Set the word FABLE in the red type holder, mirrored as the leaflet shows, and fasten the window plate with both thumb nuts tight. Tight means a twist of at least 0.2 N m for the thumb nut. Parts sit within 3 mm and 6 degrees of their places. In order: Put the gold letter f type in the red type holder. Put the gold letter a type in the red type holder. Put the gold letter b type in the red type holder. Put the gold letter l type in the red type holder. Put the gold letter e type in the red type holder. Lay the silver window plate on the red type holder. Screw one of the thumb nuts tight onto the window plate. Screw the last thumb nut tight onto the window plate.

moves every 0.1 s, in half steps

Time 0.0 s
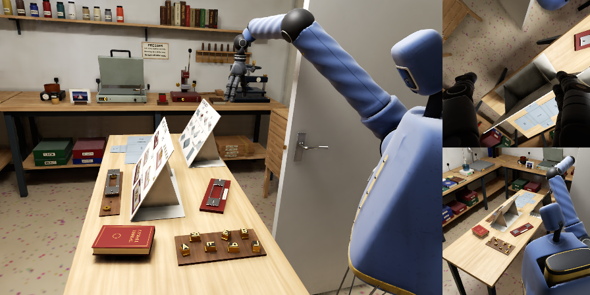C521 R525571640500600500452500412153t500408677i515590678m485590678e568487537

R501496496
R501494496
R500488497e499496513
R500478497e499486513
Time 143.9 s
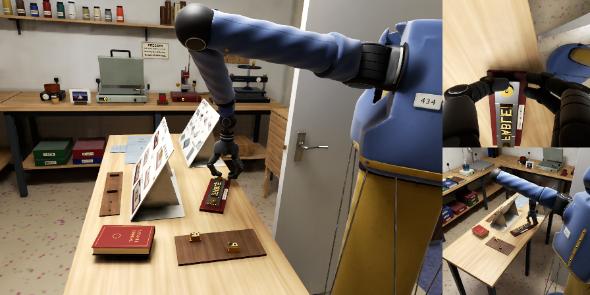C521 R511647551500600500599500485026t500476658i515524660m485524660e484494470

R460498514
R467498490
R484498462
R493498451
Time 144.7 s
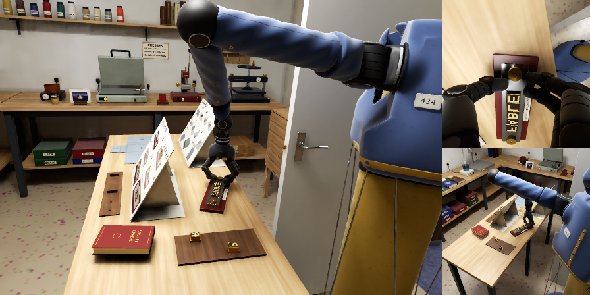C521 R506647543500600500599500485028t500475658i515525660m485524660e487492461

R513496533
R518498544
R521498544
R500498537t500504499
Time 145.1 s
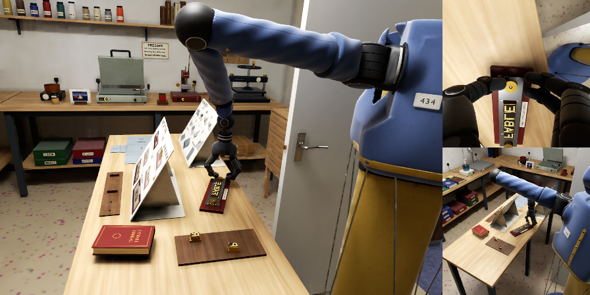C521 R509647549500600500599500485031t500471660i515524660m485524660e484494468

R470498521t500505499
R469498489t500501500
R483498460
R493498453
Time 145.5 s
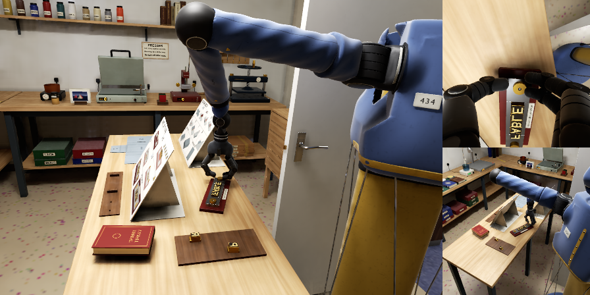C521 R504647549501600500599499485028t500475659i515524660m485527661e485493466

R499498462m500497499
R517498475
R533498487
R525498511
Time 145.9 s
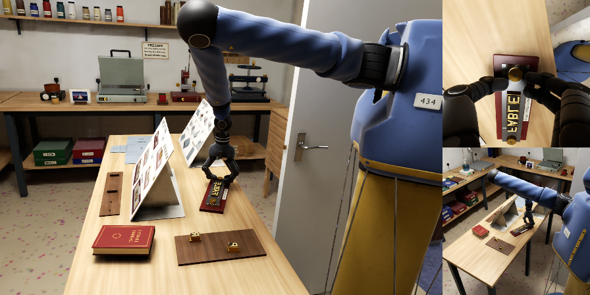C521 R507648543500600500599500485027t500475659i515524660m485524660e487492461

R511496531
R517496542
R521498544
R500498537t500504498
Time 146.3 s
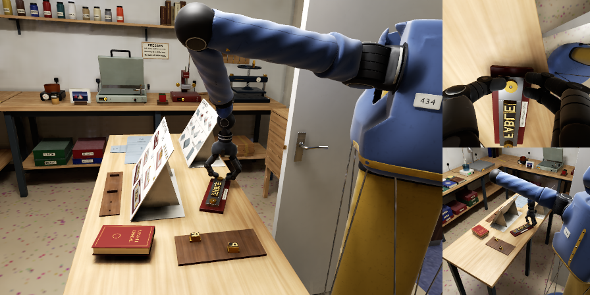C521 R509647550500600500599500485031t500471660i515524660m485524660e484494468

R472498523t500505498
R469498489t500501500
R483498460
R492496452
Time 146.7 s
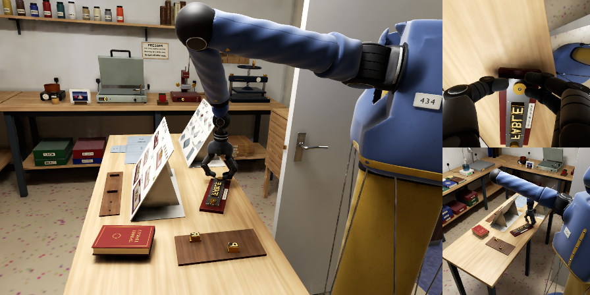C521 R504647549501600500599499485028t500475659i515524660m485527661e485493466

R497498460
R517498472
R533500487
R525498511
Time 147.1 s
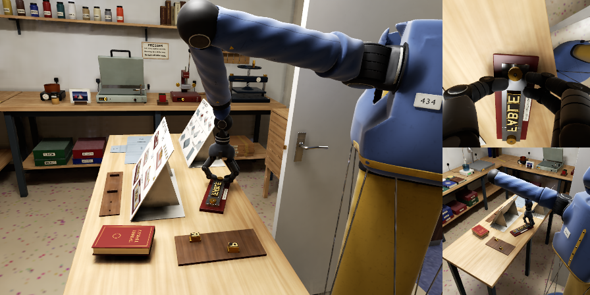C521 R507648543500600500599500485027t500475659i515524660m485524660e487492461

R511496531
R517496545t500501499
R523498548
R499500538t500504498
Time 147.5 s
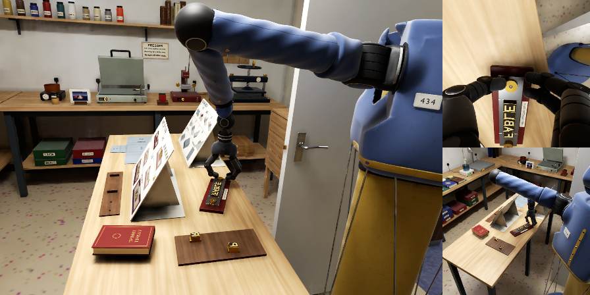C521 R509647549500600500599500486031t500471660i515524660m485524660e484494468

R472498523
R469496489t500501500
R483496460
R492498452e511486466
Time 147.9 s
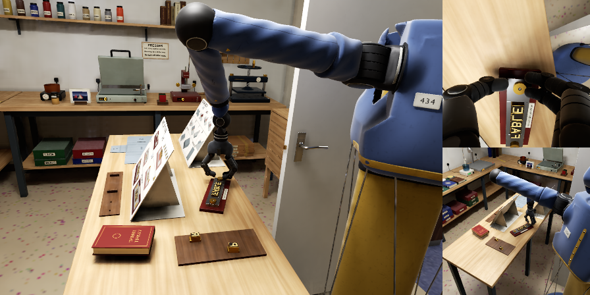C521 R504647549501600500599499485028t500475658i515524660m485526660e485493466

R499500462500496500500
R510498482500480500500
R518498501500460500500
R517500514497438500500
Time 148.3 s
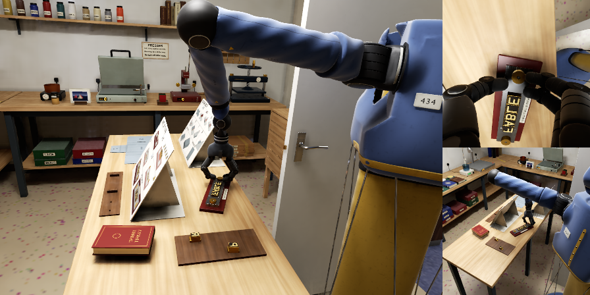C521 R505647544501600500600499496028t500475659i515525660m485524660e487493461

R511500517497420500500
R506498514500438500500
hold
R503496500500496500500
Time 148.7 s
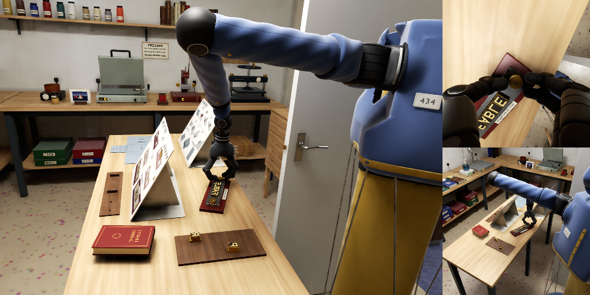C521 R506648547500600500591500542027t500475659i515524660m485524660e486497462

hold
Rt500501500i500498500m500498500
Rt500505500i500495500m500495500
Ri500495500
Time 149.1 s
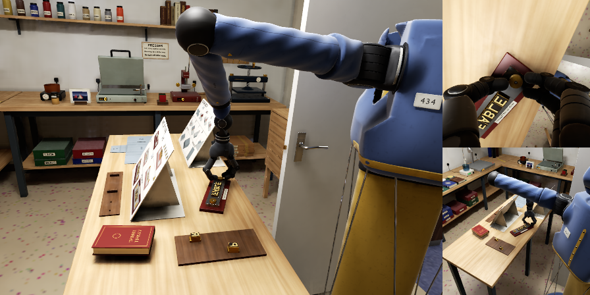C521 R506648547501600500591499542024t500476659i515522660m485522660e486497462

Rt500504500i500495500m500495500
Rt500498500i500495500m500495500
Ri500495500m500495500
Ri500495500m500495500
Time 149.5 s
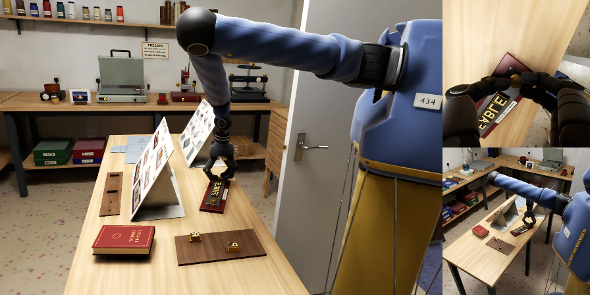C521 R506648547501600500591499542017t500477659i515516660m485516660e486497462

Ri500495500m500495500
Ri500500499m500495500
Rm500498500
Rt500505499i500497498m500498499
Rt500510496i500492497m500494496
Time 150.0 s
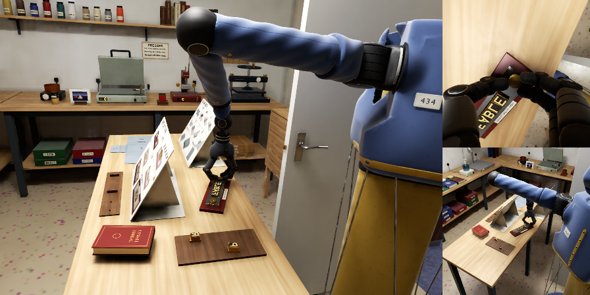C521 R507648547501600500591499542015t500477659i515515660m485513661e486497462

Rt500515492i500487494m500489493
Rt500517491i500485492m500487492
hold
R501498501500512500500t500517491i500484492m500485492
R503498503500528500500m500485491
